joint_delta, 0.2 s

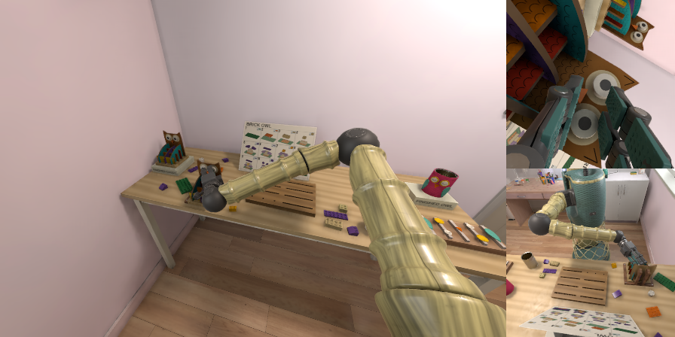R joints 104 22 65 116 7 77 9, 812 105 135, 97 20 -15, 10 24 96, 28. Torso joints 486. Base. Head -8 33. Camera 139 -13 576, 83 -11 -54, -14 -99 0

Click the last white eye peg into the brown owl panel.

R500501499492500493500472 B500500500
